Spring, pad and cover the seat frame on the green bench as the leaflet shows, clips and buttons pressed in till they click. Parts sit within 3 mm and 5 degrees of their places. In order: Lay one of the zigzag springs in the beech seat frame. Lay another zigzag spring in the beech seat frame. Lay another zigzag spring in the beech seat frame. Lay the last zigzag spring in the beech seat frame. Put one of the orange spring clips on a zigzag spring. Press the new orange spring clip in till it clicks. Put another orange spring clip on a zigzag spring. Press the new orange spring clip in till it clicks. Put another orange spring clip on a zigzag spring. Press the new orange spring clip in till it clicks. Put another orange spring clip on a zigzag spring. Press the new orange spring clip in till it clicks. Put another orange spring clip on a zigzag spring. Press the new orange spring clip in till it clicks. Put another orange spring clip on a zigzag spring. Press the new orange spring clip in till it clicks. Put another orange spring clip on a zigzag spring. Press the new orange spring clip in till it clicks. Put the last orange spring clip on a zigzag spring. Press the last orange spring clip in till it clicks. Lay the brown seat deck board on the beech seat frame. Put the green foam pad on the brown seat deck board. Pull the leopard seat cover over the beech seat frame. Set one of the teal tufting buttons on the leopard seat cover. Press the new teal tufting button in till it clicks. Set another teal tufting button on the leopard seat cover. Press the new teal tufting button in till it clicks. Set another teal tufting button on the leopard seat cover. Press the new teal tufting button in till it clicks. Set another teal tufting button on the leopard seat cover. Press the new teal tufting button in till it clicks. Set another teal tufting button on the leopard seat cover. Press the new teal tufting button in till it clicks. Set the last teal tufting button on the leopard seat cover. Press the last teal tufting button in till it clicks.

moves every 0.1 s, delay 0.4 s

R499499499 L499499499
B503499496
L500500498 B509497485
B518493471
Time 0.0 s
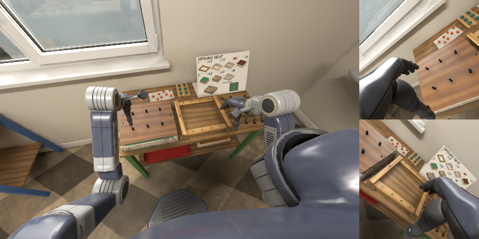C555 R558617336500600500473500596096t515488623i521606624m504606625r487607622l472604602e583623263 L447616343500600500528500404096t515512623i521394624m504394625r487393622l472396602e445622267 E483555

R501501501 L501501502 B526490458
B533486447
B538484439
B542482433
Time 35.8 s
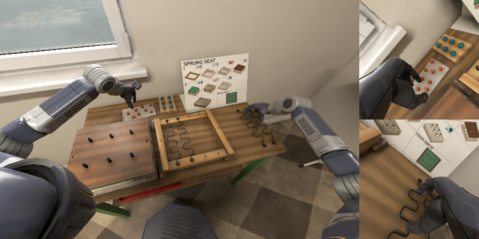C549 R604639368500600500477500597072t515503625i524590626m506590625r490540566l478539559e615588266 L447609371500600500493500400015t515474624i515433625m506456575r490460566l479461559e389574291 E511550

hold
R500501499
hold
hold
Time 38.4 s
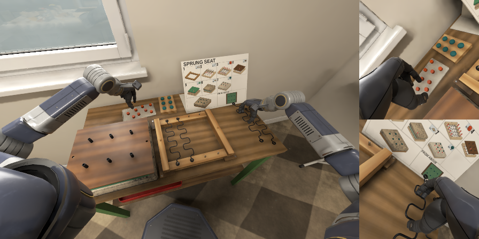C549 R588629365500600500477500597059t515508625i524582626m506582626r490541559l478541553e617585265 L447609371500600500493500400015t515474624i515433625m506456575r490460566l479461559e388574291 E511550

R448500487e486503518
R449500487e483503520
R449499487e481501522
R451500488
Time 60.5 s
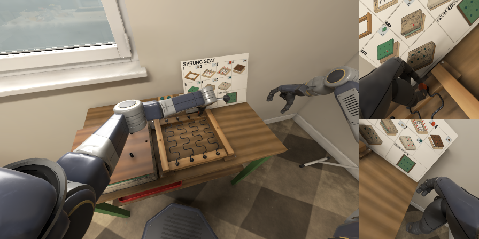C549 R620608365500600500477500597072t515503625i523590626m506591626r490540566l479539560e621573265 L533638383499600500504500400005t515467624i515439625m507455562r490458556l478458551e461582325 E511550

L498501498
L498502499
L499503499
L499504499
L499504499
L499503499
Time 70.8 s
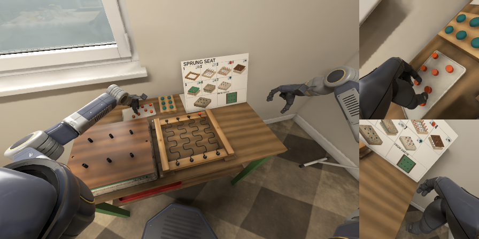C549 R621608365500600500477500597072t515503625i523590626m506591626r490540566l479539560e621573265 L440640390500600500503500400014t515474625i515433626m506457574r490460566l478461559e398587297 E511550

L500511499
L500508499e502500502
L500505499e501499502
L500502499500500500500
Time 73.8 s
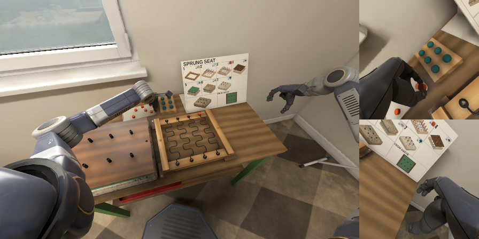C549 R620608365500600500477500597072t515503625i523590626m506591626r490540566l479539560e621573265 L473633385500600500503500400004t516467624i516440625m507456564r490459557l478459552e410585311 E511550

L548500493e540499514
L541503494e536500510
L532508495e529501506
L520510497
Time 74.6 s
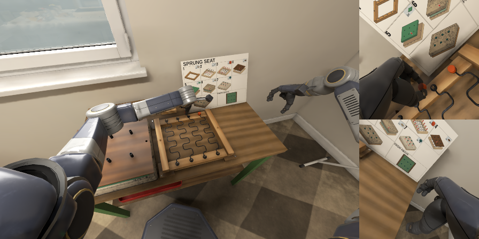C549 R620608365500600500477500597072t515503625i523590626m506591626r490540566l479539560e621573265 L514635380500600500503500400005t516467624i516440625m507455563r490458556l478458551e441584324 E511550

hold
hold
hold
L498500500
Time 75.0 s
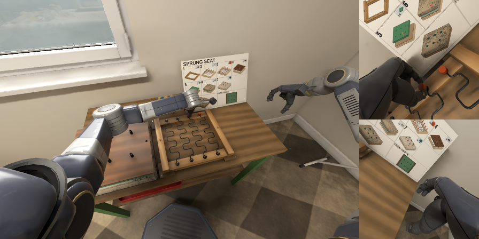C549 R620608365500600500477500597072t515503625i523590626m506591626r490540566l479539560e621573265 L517638379500600500503500400005t516467624i516440625m507455563r490458556l478458551e444585324 E511550

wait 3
L498499499
L497499499
L497501500
L498503500
L499503499
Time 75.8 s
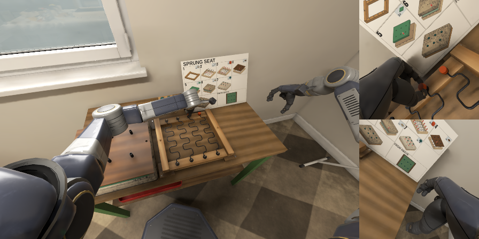C549 R620608365500600500477500597072t515503625i523590626m506591626r490540566l479539560e621573265 L517638379500600500503500400005t516467624i516440625m507455563r490458556l478458551e444585324 E511550

L499503499
L499504499
L499504499
L499502499
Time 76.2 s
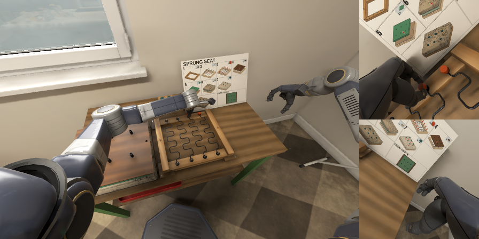C549 R620608365500600500477500597072t515503625i523590626m506591626r490540566l479539560e621573265 L517639380500600500503500400005t516467624i516440625m507455563r490458556l478458551e443586324 E511550

hold
hold
Lt500494498i500505498
L499501499t500501500i500501500
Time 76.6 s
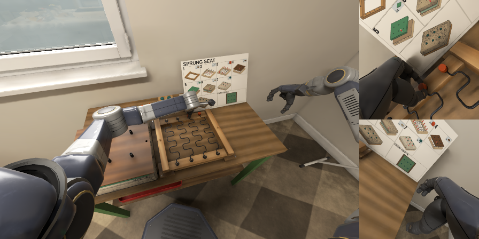C549 R620608365500600500477500597072t515503625i523590626m506591626r490540566l479539560e621573265 L517640379500600500503500400005t517467624i516440625m507455563r490458556l478458551e443587324 E511550

Lt500502500i500499500
L499500499t500503500i500497500
L499499499t500504500i500496500
L499497500t500506500i500495500m500500502r500501502l500501501
L499493500t499506500m500501506r501503503l501503503
L500489500t499502500i499498500r500501506l500501504
L500489502t499500500m500500506r500501504l500500505
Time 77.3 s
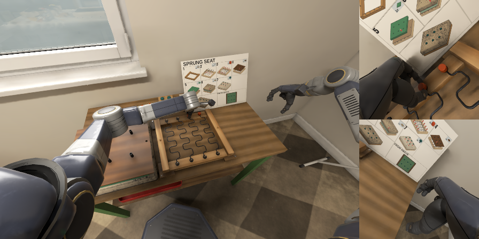C549 R620608365500600500477500597072t515503625i523590626m506591626r490540566l479539560e621573265 L517641379500600500503500400008t517469624i516437625m507455563r490458556l478458551e443587323 E511550

L499491505m500501505r500500503l501501505
L498494509r500500502
L499496510m499501503r500500502l501501503
L499500508r500500502
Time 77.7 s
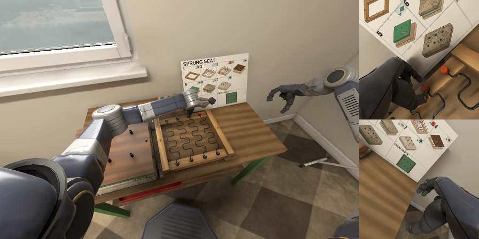C549 R620608365500600500477500597072t515503625i523590626m506591626r490540566l479539560e621573265 L517637380500600500503500400015t516474624i516433626m507456568r490460561l478460554e443586324 E511550

L499503504r500500502
L499506501r500500502
L499509499e502501500
L498511499
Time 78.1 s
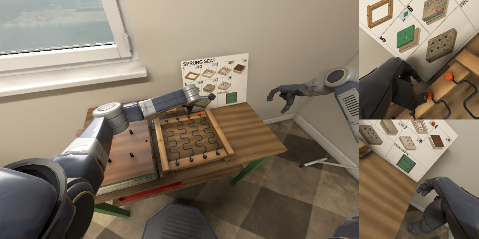C550 R620608365500600500477500597072t515503625i523590626m506591626r490540566l479539560e621573265 L517635384500600500503500400014t516474624i515433626m506457573r490460564l479461559e445584325 E511550

L497516499
L498519499
L497522500t500500501
L497522500
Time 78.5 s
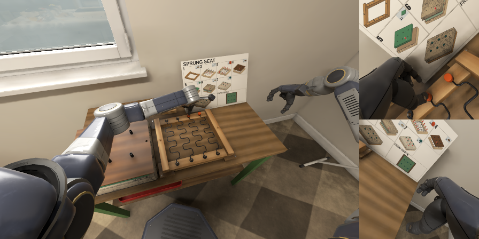C549 R620608365500600500477500597072t515503625i523590626m506591626r490540566l479539560e621573265 L517637385500600500503500400014t515474624i515433626m506457574r490460566l479461560e445584325 E511550

L496521499t501500502
L496513499
L496505499
L497498499
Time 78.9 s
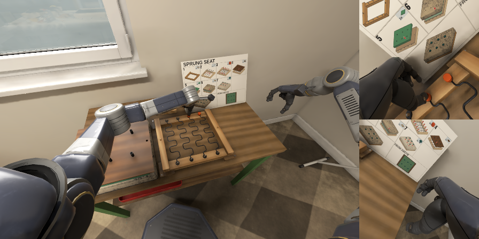C549 R621608366500600500477500597072t515503625i523590626m506591626r490540566l479539560e621573267 L518638387501600500503500400014t514474623i515433626m506457574r490460566l479461560e446585326 E511550

L498493496
L499492491
L499494487e496497500
L499501487t500500499
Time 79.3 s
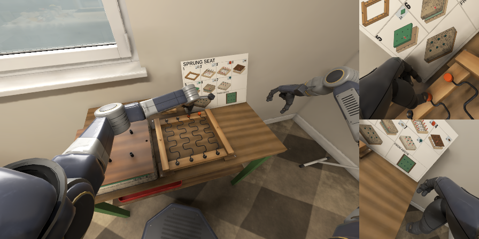C549 R620609365500600500477500597072t515503625i523590626m506591626r490540566l479539560e620573266 L517637385501600498503498400014t515474625i515433626m506457574r490460566l479461560e446585325 E511550

L499505492
L499511496
L499513499
L499508499
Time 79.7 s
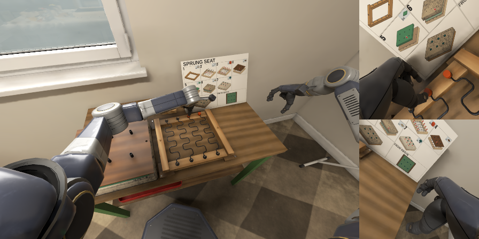C549 R620608365500600500477500597072t515503625i523590626m506591626r490540566l479539560e621573265 L517635381500600500503500400014t515474625i515433626m506457574r490460566l479461560e444584325 E511550

L499502498
hold
hold
Lt500496500i500505500
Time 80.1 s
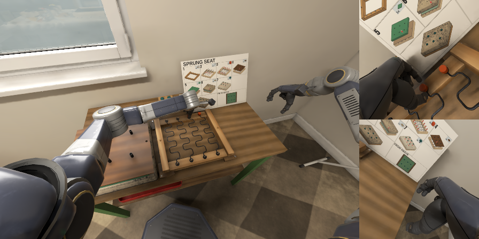C550 R620609365500600500477500597072t515503625i523590626m506591626r490540566l479539560e621573265 L517641380500600500503500400014t515474624i515433626m506457574r490460566l479461560e443586323 E511550

Lt500495500
Li500506500
Lt499496500i500506500
Lt500496500i501506500
Lt500501500i500502499
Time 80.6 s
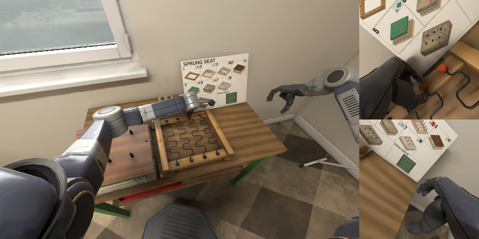C549 R620609365500600500477500597072t515503625i523590626m506591626r490540566l479539560e621573265 L517641379500600500503500400013t515473624i515433626m506457574r490460566l479461560e443587323 E511550

Lt501496499i501506498l500500499
Lt501491497i502510496m500500497r500500498l500500498
L500499499t501488496i502512496r500500497l501500497
L500498499m501500497r500500497
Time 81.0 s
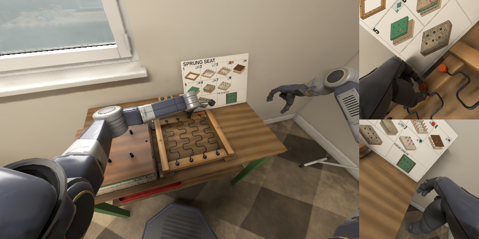C549 R620609365500600500477500597072t515503625i523590626m506591626r490540566l479539560e621573265 L517641380500600500503500400006t515469624i515439626m506457574r490460566l479461560e443587323 E511550

L500497499m501500497r500500497l501499497
L499496499t501490497m500500497r500500497
L499496499m500500497r500500497l500500498
L499496500m500500497r500500497l500500498
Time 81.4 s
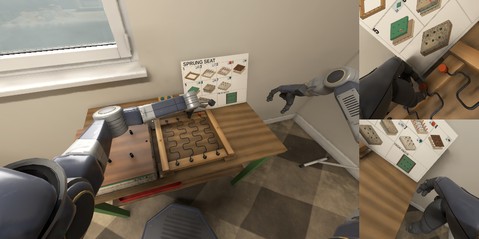C550 R620609365500600500477500597072t515503625i523590626m506591626r490540566l479539560e621573265 L517641380500600500503500400004t515468624i516441625m506457571r490460564l479461557e444587323 E511550

hold
Lt501489497m500500497r500499498l500499498
L499498499
Lt501492498i501508498
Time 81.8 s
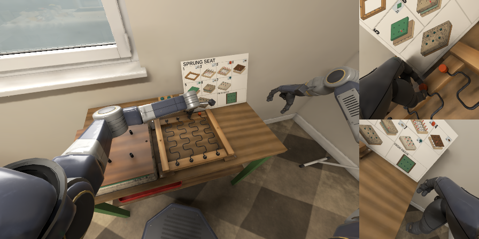C550 R620609365500600500477500597072t515503625i523590626m506591626r490540566l479539560e621573265 L517640379500600500503500400005t516468624i516441625m507456568r490460560l479460554e443587323 E511550

L499499499t500497499i500503499m500500501
L499500499t500501500i500499500r500501501l500501501
L499500499t500502500i500498500
L499499499t500503500i500497500
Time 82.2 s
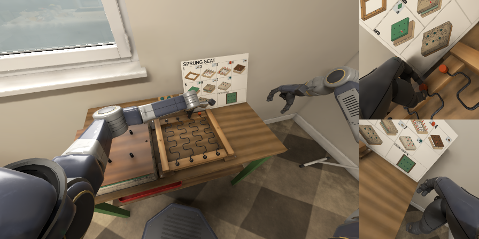C550 R620609365500600500477500597072t515503625i523590626m506591626r490540566l479539560e621573265 L517640379500600500503500400005t515469624i516441625m507456565r490460558l479459552e444587323 E511550

L499496499t500504500i500496500
L498491499t500503500i500495500m500500502r500500502l500500503
L491484501t500501500i499496500
L481481504m500502504r500500505l501501503e486490502
L467487507m500502504r499499504l501501503e475493498
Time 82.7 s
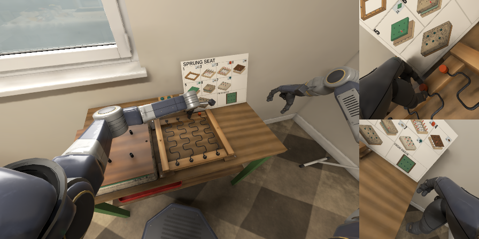C549 R620609365500600500477500597072t515503625i523590626m506591626r490540566l479539560e621573265 L517640380500600500503500400008t515471624i516439626m507456566r491460559l479460553e444587323 E511550

L456495510m500501504r499499503e467499492
L452499510r500500502l500500502e467502489
L452500510r500500502e468502487
L453500510m499499502e471501487
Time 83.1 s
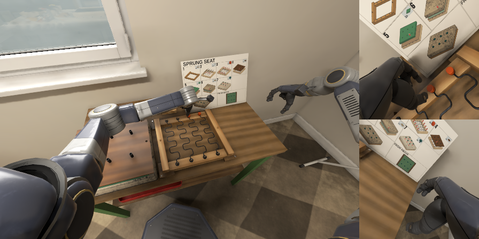C549 R620609365500600500477500597072t515503625i523590626m506591626r490540566l479539560e621573265 L513634381500600500503500400013t515474624i515433626m507457568r491461562l479461556e440584324 E511550

L454500510l500500501e473501486
L457502510e478501487
L461504509m500499501e482501488
L466506507
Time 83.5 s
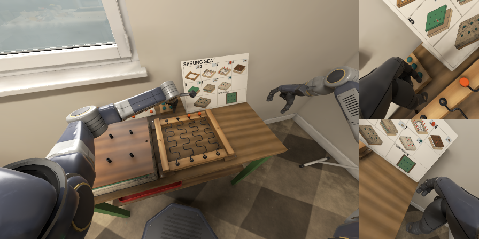C549 R620608365500600500477500597072t515503625i523590626m506591626r490540566l479539560e621573265 L496633385500600500503500400013t515473624i515433626m507458572r490460565l479461559e425584319 E511550

L471507506
L475508505
L478509504
L482508503
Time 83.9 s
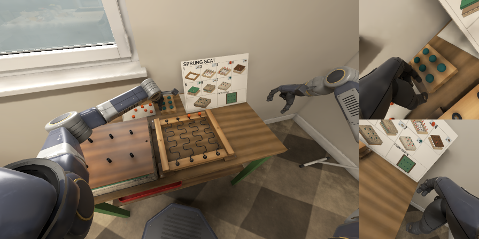C549 R620609365500600500477500597072t515503625i523590626m506591626r490540566l479539560e621573265 L474634391500600500503500400014t515473624i515433626m506457573r490460566l478461560e414585313 E511550

L486506502e497500498
L493503501
L498500500
hold
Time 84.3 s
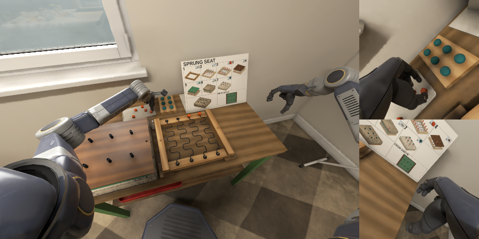C549 R620609365500600500477500597072t515503625i523590626m506591626r490540566l479539560e621573265 L463638394500600500503500400014t515473624i515433626m506457574r490460566l478461560e409587309 E511550

hold
hold
hold
hold
L501499499
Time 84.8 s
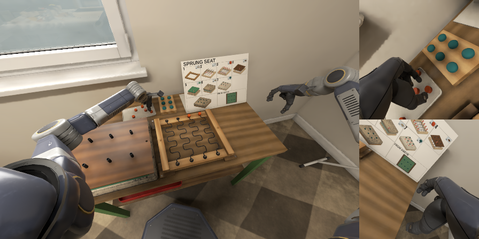C549 R620609365500600500477500597072t515503625i523590626m506591626r490540566l479539560e621573265 L459640395500600500503500400014t515473624i515433626m506457574r490460566l478461560e408587308 E511550

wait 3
L499505498
L500511498
L500513499
L500512499
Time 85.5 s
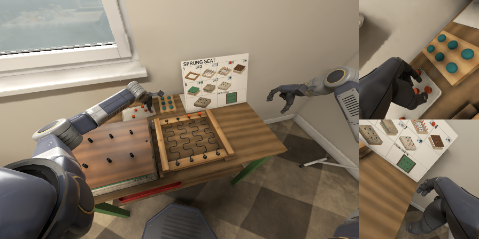C549 R620609365500600500477500597072t515503625i523590626m506591626r490540566l479539560e621573265 L459640395500600500503500400014t515473624i515433626m506457574r490460566l478461560e408587308 E511550

L499509499
L500505499
L500502499
hold
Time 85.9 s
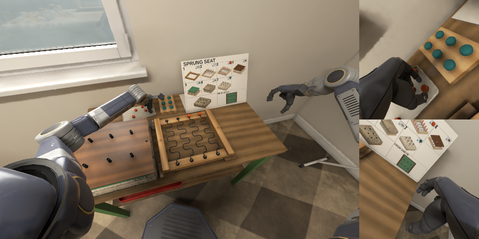C549 R620608365500600500477500597072t515503625i523590626m506591626r490540566l479539560e621573265 L460644395500600500503500400014t515473624i515433626m506457574r490460566l478461560e409589308 E511550

hold
L499500499t500496500i501506500
L499501499
Lt500496500i501507499
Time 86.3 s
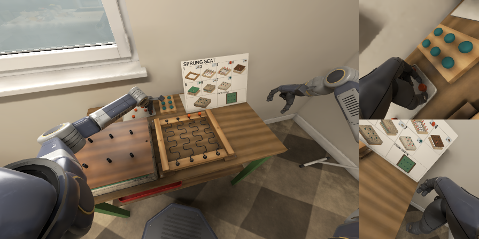C549 R620609365500600500477500597072t515503625i523590626m506591626r490540566l479539560e621573265 L460646395500600500503500400014t515473624i515433626m506457574r490460566l478461560e409590307 E511550

L500500499500499500500t499496500i500507499
L500500499t500497500i500506500
Lt500498499i500502499
Lt501494498i501506498m500500498r500499498l500499498
Lt502489497i502510496m500500497r500500497l501500497
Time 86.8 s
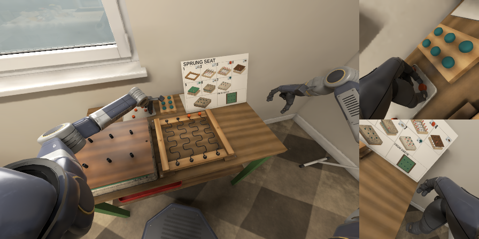C549 R620608365500600500477500597072t515503625i523590626m506591626r490540566l479539560e621573265 L459647395500600500503500400007t515470624i516439625m506457574r490460566l478461560e409590307 E511550

L499496499t501489497m500500497r500500497l501499497
L500492499t501489497i502511497m500500497r500500497l501499497
L500486499m500500497r500500497e498491504
L503482498m500500497r500500497l500500498
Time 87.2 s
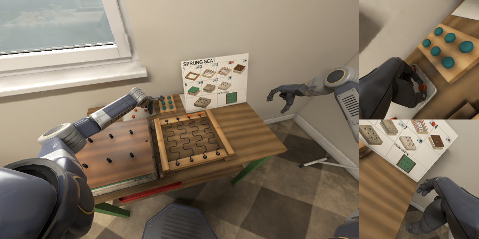C549 R620609365500600500477500597072t515503625i523590626m506591626r490540566l479539560e621573265 L459647395500600500504500400006t515469624i516441625m506456573r490460565l478461559e409590307 E511550

L514479493m500500497r500500497l500500498
L527479487
L536481484i501510496m500500497r500499497l500499498
L540486482e515494514
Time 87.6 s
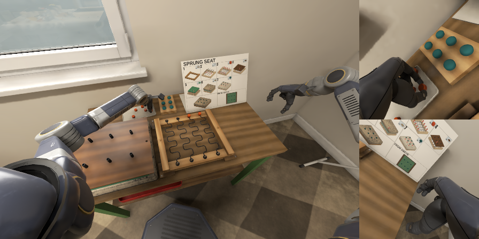C549 R620608365500600500477500597072t515503625i523590626m506591626r490540566l479539560e621573265 L460642395500600500504500400005t515468624i517441626m506456569r490460561l479460555e409588308 E511550

L542492481m500500497l500499498e518495515
L542497481e522500514
L541499481m500499498r500499499l500499499e524502513
L539501482e524502512
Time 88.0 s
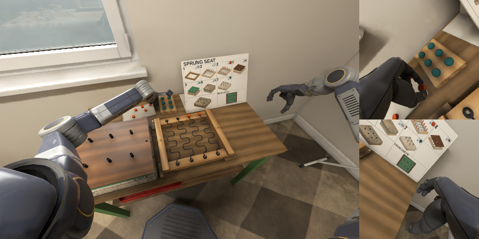C549 R620608365500600500477500597072t515503625i523590626m506591626r490540566l479539560e621573265 L472634389500600500504500400005t515468624i516442625m506456566r490459558l478459553e411586311 E511550

L533505485e522503510
L525508488r499498499
L515509492
L507509495
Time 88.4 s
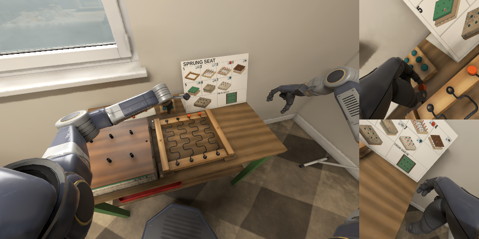C549 R620609365500600500477500597072t515503625i523590626m506591626r490540566l479539560e621573265 L491633380500600500504500400005t515468624i516441625m506456563r490458556l478458551e420586316 E511550

L502505498
hold
hold
hold
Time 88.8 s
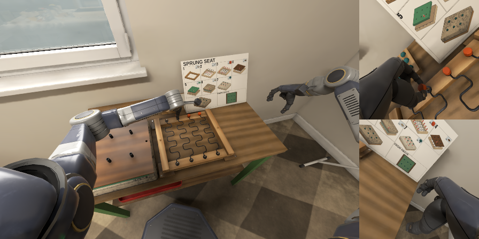C549 R620608365500600500477500597072t515503625i523590626m506591626r490540566l479539560e621573265 L501636376500600500504500400005t515468624i516441625m506455563r490457556l478458551e427587319 E511550

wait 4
L499501500
hold
L500502499
L500503499
L499504499
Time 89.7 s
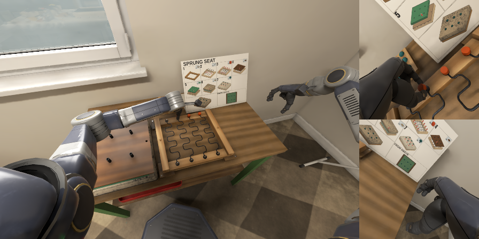C549 R620608365500600500477500597072t515503625i523590626m506591626r490540566l479539560e621573265 L501637376500600500504500400005t515468624i516441625m506455563r490457556l478458551e428588319 E511550

L499504499
L499504499
L499503499
hold
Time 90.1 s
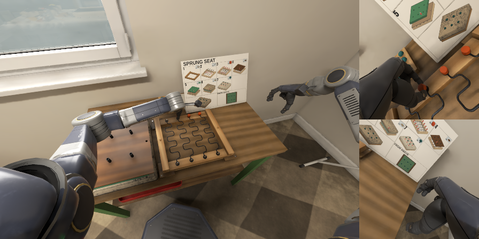C549 R620608365500600500477500597072t515503625i523590626m506591626r490540566l479539560e621573265 L501639376500600500504500400005t515468624i516441625m506455563r490457556l478458551e428588319 E511550

hold
L499501500t501495499i501505499
Lt499500500i500501500
Lt500501500i500499500
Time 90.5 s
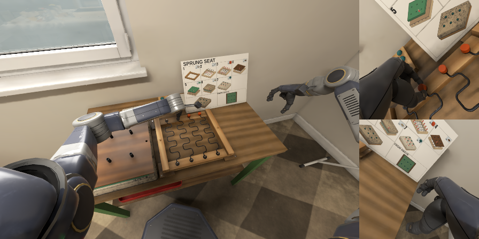C549 R620608365500600500477500597072t515503625i523590626m506591626r490540566l479539560e621573265 L501640376500600500504500400005t515468624i516441625m506455563r490457556l478458551e428589319 E511550

Lt500503500i500497500
L499500499t500504500i499496500
L499498499t500505500i499496500
L499494498
